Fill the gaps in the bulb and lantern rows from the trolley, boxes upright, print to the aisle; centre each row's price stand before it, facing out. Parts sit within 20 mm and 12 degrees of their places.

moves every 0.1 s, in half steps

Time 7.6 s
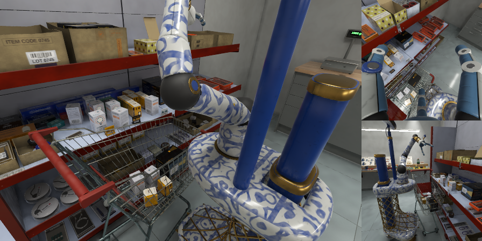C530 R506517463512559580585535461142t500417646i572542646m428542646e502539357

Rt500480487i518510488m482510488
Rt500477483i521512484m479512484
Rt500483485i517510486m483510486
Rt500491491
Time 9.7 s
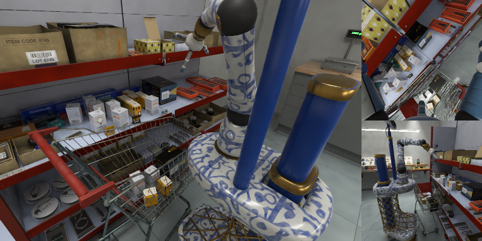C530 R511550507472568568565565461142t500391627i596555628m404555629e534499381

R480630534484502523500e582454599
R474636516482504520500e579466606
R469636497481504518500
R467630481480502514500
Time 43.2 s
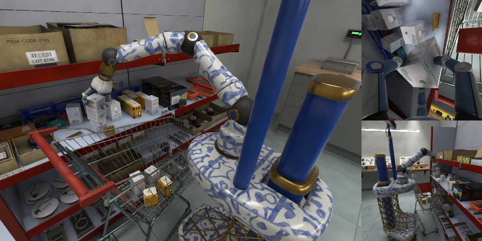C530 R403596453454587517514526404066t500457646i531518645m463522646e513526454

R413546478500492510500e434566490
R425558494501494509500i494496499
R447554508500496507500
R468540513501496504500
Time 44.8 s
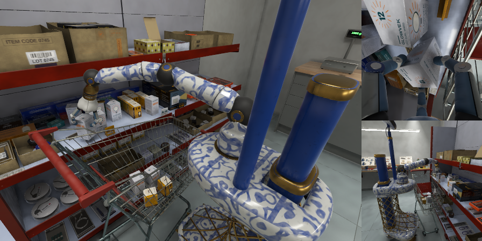C530 R386624454464593509524518405066t500457646i531518646m462522646e490556447

R498534501
R500524500500500500500t499510498i498497499m511490497
R500512500t500503500i499499500m504496500
R500504500t500499500i500501500m499500500
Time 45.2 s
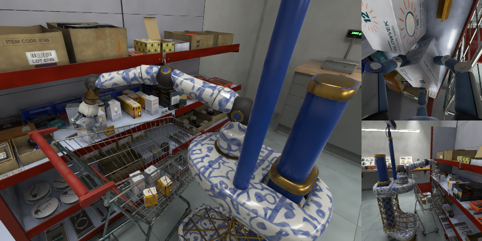C530 R386628454464593509524518405068t500455647i531518646m462523647e489559447

Rt500499500i501501500m498500500
Rt500499500i502501500m498500500
Rt500498500i503501500m498500500
Rt500495500i507504500m496502500
R500500500t500491500i512507501m492504500
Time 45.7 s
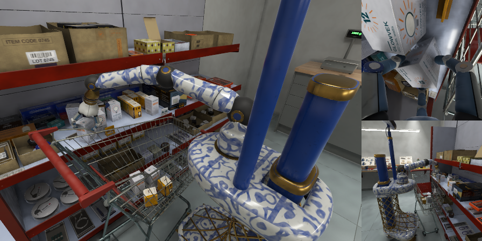C530 R386628454464593509524518405074t500452647i534520646m459524647e489559447

Rt500494500m494503500
Rt500498500m498501500
hold
R500496500
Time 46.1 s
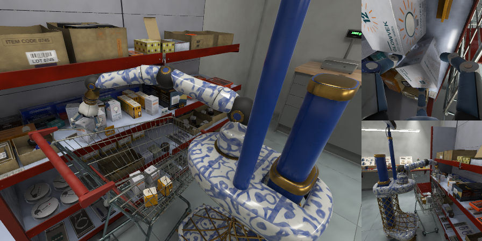C530 R386629454464593509524518405089t500447647i544526647m454526647e489559447

R500484500
R503468500t500497500i503502500m498501500
R509456499497502500500t500495500i505503500m496503500
R518452497494506499500
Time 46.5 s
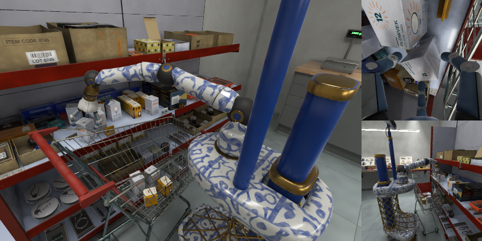C530 R387623454464593508523517404093t500445647i547527647m453527647e490555447

R545462495488514496500m497502500e535458536
R576476493484520494500e559446556
R596494494482522495500e572442562
R605510493482522495500
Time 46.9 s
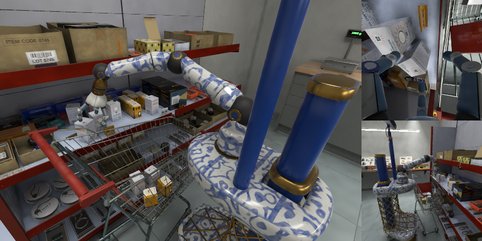C530 R401617452467594504510507401099t500442647i549529647m450529647e502544457

R605522493481522494500
R604530495481520494500i501500500
R600540501481520494500
R599546502481520494500
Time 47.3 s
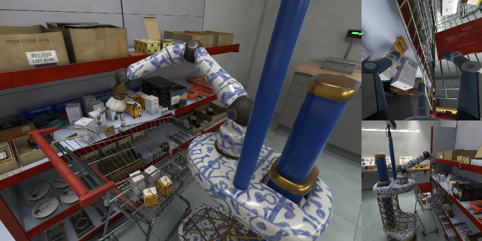C530 R424624451469595497494495400099t500442647i550529647m450529647e517535466

R594554505481520494500e560496536
R590560510481520494500e555506537
R585566516481520494500e548516537
R580572517481520494500e545524537
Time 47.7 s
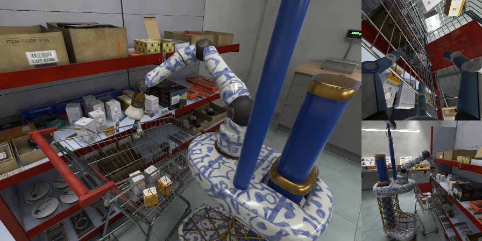C530 R443637453471595489479482404099t500442647i550528647m450529647e529535473

R574576519481520494500
R571578521481520494500
R567582522481520494500
R562584522481520494500
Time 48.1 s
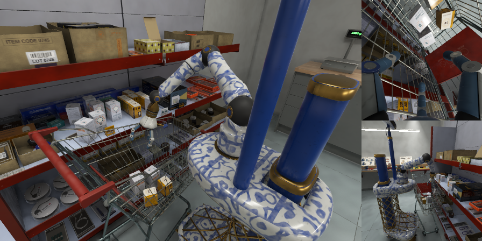C530 R459654456472594479463470412099t500442647i550528647m450529647e538543481

R561588521481520494500
R560588519481520494500
R552588515481520494500
R543586509484518494500e532578521
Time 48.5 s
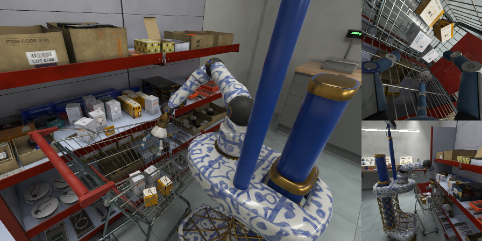C530 R471673460472591469449459424099t500442647i550528647m450529647e546559488

R527570503489514495500e519566513
R512548496493508497500e503540505
R504524495e496516501
R500506500e497502500
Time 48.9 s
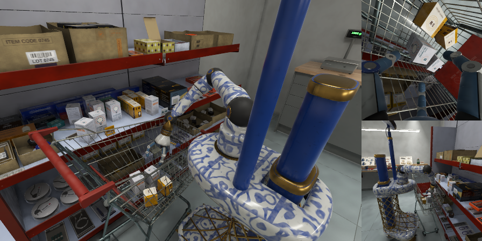C530 R475684459472590466443456431099t500442647i550528647m450529647e548570489

Re497496500
R500500500
R499504498
R493524490t500504500i495498500m505497500
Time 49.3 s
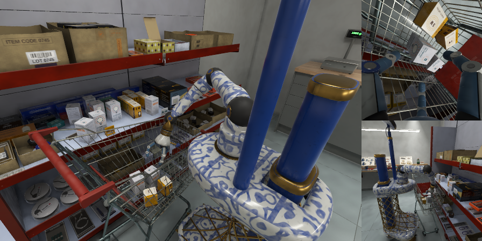C530 R475685460472590466443456430099t500442647i550528647m450529647e548569489

R487544482500502500500t500501500i499500500m500499500
R484554477
R485556479m498501500
R486552480
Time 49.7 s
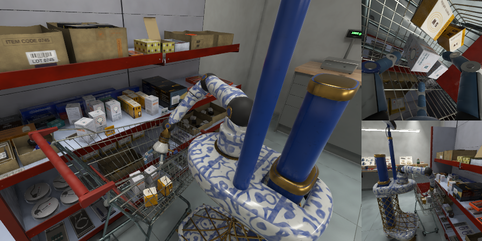C530 R472696455472590466443456431096t500444647i548528647m451528647e540578488

R487544482t500502500i498499500m502499500e474534491
R490536485t500507500i493496500m507496500e480528492
R493528490t500512500i490494500m510494500e483518493
R497514495i490494500m510494500e487508495
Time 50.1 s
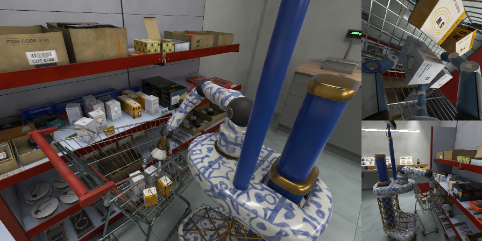C530 R470704452472590466443456431085t500450647i543525647m456525647e536584486

Rt500510500i490494500m510494500e493502497
R500500500t500501500i498499500m502499500
R500500500t500503499i494497499m506497499
Rt500506498i488494497m512494497
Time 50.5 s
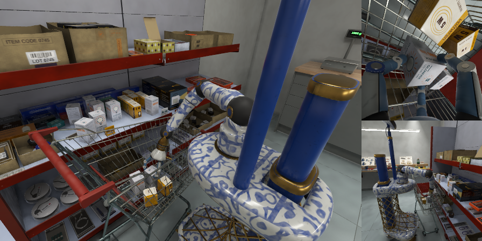C530 R469705452472590466443456431072t500457646i539522647m461522647e535585486

Rt500510498i484491496m516492496
hold
Ri485494497
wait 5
R503474500500508500500
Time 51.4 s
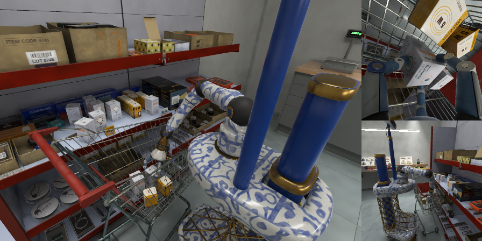C530 R469705452472590466443456431067t500462646i538519646m462519646e535584486

R504444502499516498500
R509416506496524498500i485496497m515495497
R512400511494532499500
R515394514493536500500
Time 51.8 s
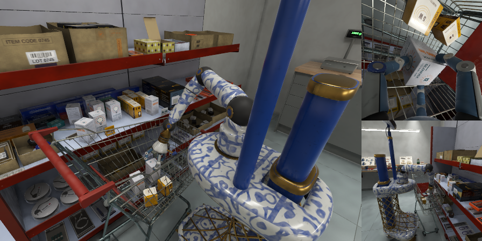C530 R471688453467589470431455443066t500462646i538519646m462519646e535564486

R514394512493536500500
R511394512493536497500i484496497m516496497
R506392513493538497500
R502390513493538500500
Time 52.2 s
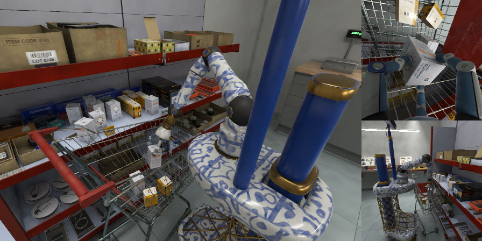C530 R473665457460589477417454467066t500462646i538519646m462519646e540540480

R499392516493536500500
R494392516492536499500
R490392517494536499500
R484390519494536499500
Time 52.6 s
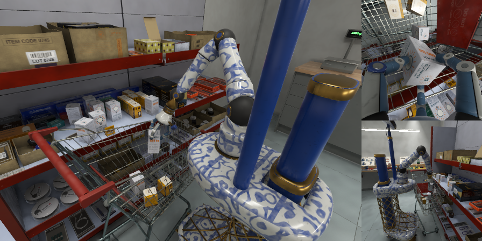C530 R472641460455588486411454493066t500462646i538519646m462519646e550521470

R478394520493536500500
R468398527494536502500e528454453
R459402531494538502500e514460454
R446414538496538501500
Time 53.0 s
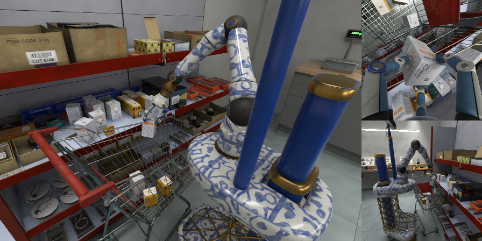C530 R466619466453588495413455520066t500462646i538519646m462519646e555509458

R436428545496538501500m516497497
R423452551495536503500i484497497
R414474555495536503500
R410498556497538502500
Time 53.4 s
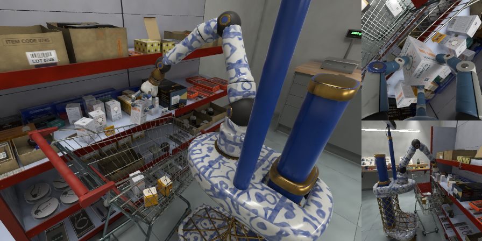C530 R450608478453588505423456545066t500463646i538519646m462519646e544508454

R407514553498538501500
R410524549498536501500
R414530545498532501500
R432526533500526503500
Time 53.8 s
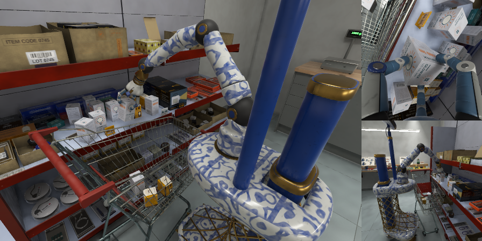C530 R431613489455588514437458565066t500463646i538520646m462519646e524516454

R453520520501520502500
R478510510501510502500
R493504505
Ri483497497m517497497
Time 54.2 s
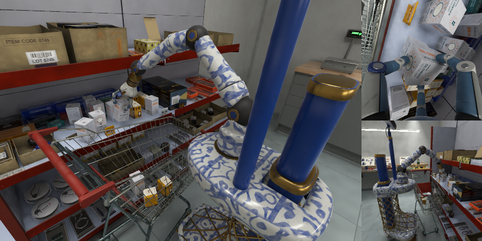C530 R425615492456588518444457571066t500463646i538520646m462519646e518520453

hold
hold
hold
R486512500496500501500i483496496
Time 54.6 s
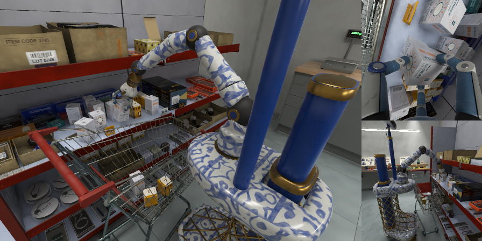C530 R424616492456588518444457571066t500463645i538520646m462520646e518520453

R471524501491502501500
R462532502488502504500t500503499
R461530500488502504500
R467528501492502503500e482546523
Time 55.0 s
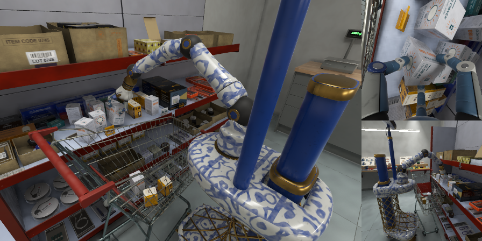C530 R416622492455589511446463575066t500463645i538520646m462520646e513529458

R468524500495500503500e483540517
R477518502497500502500i483497496
R483512500t500502500i488497498m512497498
R493506500t500501500i496499500m504499500
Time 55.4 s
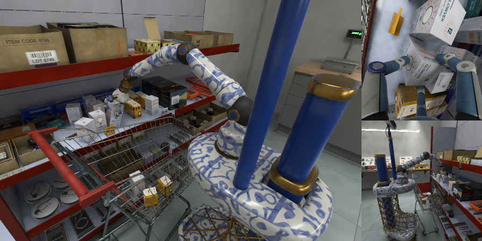C530 R411626492454588510446464576066t500463645i538520646m462520646e509536460

Rt500499500i501500500m499500500
R500502500t500499500i501501500m499501500
Rt500498500i501501500m499501500
Rt500497500i501501500m498501500
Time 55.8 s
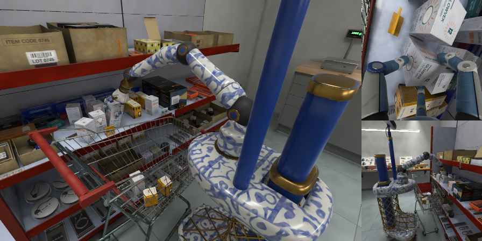C530 R411626492454588510446463576070t500461645i540521647m460521646e509537460

Rt500492500i504503500m495503500
Rt500488501i507506500m493506500
Ri506505500m495505500
Rt500494501m498503500
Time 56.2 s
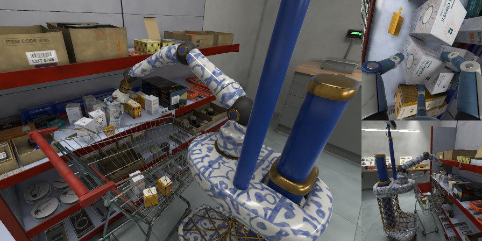C530 R411626492454588510446463576088t500450646i546526647m454526646e509537460

Rt500497500i501501500
Ri500501500m501500500
R500496500t500499500
R498484497
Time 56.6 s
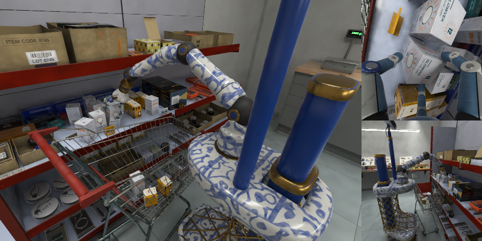C530 R411626492454588510446463576090t500448646i547526647m454526646e509536460

R495468493t500497500i502502500m498502500
R500456490497502500500t500494500i505503500m495503500
R510454486t500495500i504502500
R534468472494502499500i502501500
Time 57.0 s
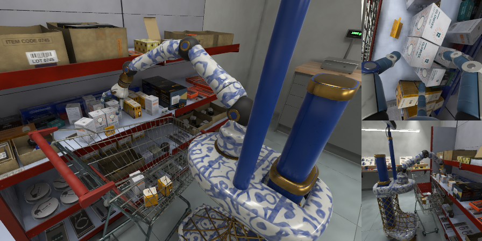C530 R412617489454588509447464577099t500443646i550529647m451529647e511532458

R558484457490504497500
R573502444488508496500
R581518434485508496500
R581532431481508497500
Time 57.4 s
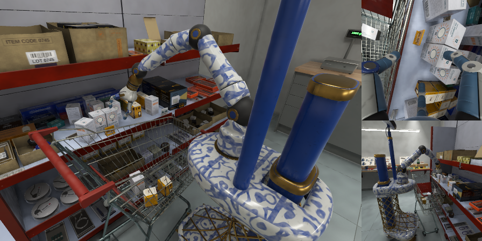C530 R428619476456590503451473583100t500442647i550529647m450529646e520520454

R578542433478510496500
R574554438477510494500
R568562440477510494500
R562574449473512497500
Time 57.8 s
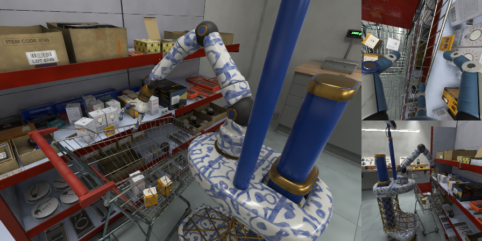C530 R444631462458590492458488590100t500442647i550529647m450529646e527517456

R558582454471512496500
R551590462471512496500
R544596469473512497500
R540600477473512497500
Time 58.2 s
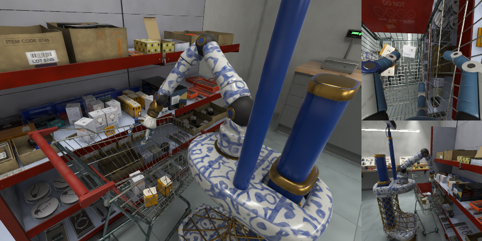C530 R454651454458588477467509594100t500442647i550529647m450529646e529529469

R537602484473512497500
R534606489474512498500
R529608492476512500500
R523606494477510499500
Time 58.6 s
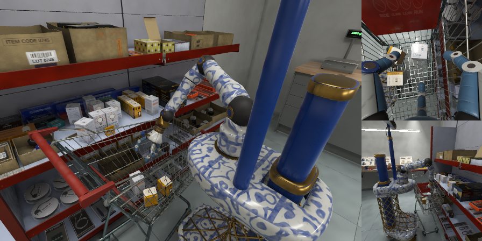C530 R461674451456582464475527593100t500442647i550529647m450529646e534553483

R517598493480510499500
R506578491486508500500
R499552491492504499500
R497526495496502498500
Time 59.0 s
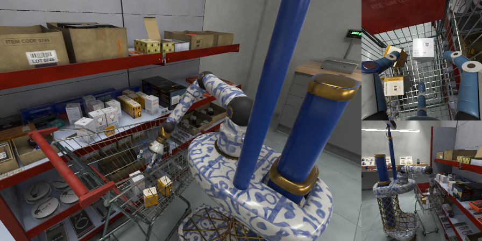C530 R462689449455579458479537591100t500442647i550529647m450529646e537574487

R499508498
hold
hold
R486520490t500501500i499500500m501499500
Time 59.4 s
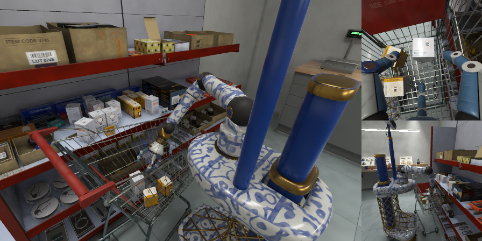C530 R461690449455579458480537591100t500442647i550529647m450529646e537575487

R473540480
R470548475
R471546476501500502500
R474544477
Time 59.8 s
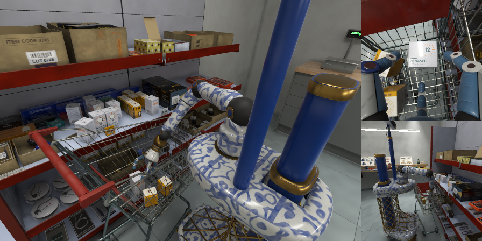C530 R455700443455579458479537591098t500443646i550529647m451528646e530585484

R476538480t500502500i498499500m503499500
R480530485t500507500i493496500m508496500
R485522489t500511500i490494500m511494500
R493512493i490494500m511494500
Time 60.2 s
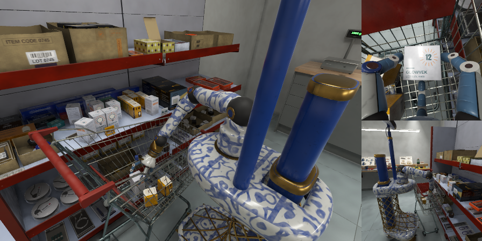C530 R451706440455579458479537591081t500451647i543525647m458524646e525592481

Rt500508500i490494500m510494500
Rt500510500i491495500m504497500
Rt500499500i501500500m504497500
Rt500502499i497497499
R500502500t500506499i490493498m509495498
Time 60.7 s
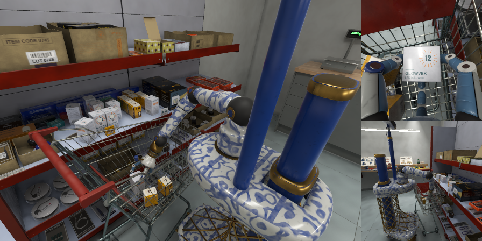C530 R451706440455579458479537591072t500454647i540523647m465520647e525592481

Rt500513498i483490496m514492496
Rt500513498i483490496m514492496
hold
Ri484490496
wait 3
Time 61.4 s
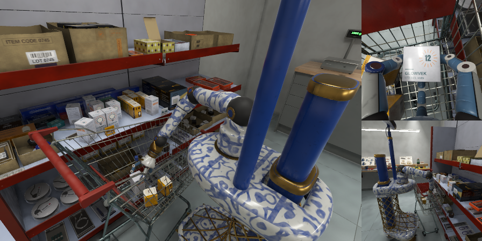C530 R451707440455579458479536591068t500456646i538522646m467518646e525592481

R502472499498504501500
R503442500497512500500
R506418508496520498500t500512497i487487496m507497498
R508402511493526497500
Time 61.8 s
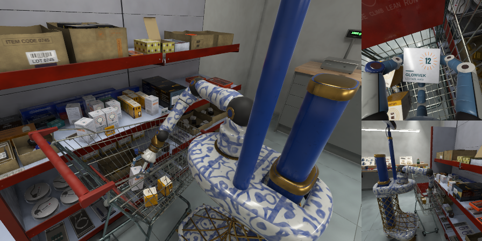C530 R451693441451578462490538592063t500457646i536524646m472516645e527582483

R513394515493530497500i488485496
R517392517493532497500
R517392517493532497500
R518394519493532497500
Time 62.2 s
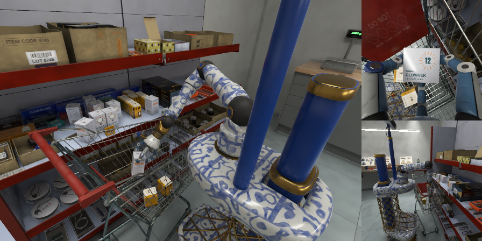C530 R455669445444578471514542590063t500456646i536523646m473516645e535560485

R518394522493532497500i488485496m505498499
R519392523493532497500e543396475
R520394522493532497500i489484496e542396466
R520396525493532497500e545398456
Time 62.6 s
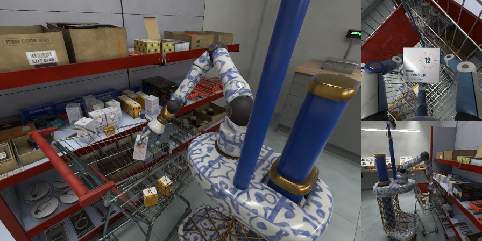C530 R460646450441579483536545581063t500456646i537522646m473516645e544537480

R518396529494532499500e545400446
R515396531496532501500t500512498m503498499e545404435
R509396538496532501500e542410427
R502400548496534501500
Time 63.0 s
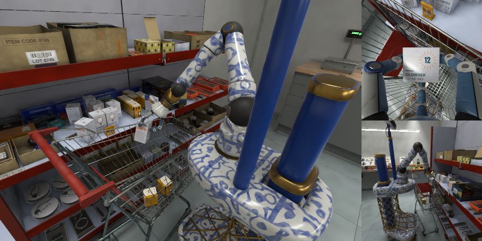C530 R463624458438578495555547569063t500456646i537521646m473516645e554516465

R489410557497536502500i488485496m502499500
R475426566498536504500
R457450574499536506500
R440474578499536506500
